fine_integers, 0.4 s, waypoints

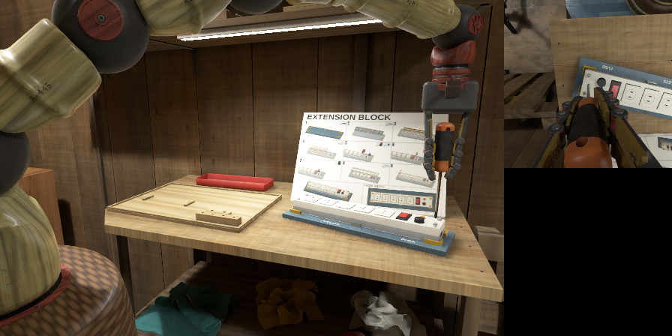R 733 -377 966, 0 1 -100, -30 95 0, 27. Base. Camera -48 -530 1130, 74 64 -21, 65 -76 -2
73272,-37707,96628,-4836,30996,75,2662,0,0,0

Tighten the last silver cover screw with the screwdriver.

72250,-37359,96744,-17762,25918,-40,0,2,-5,0
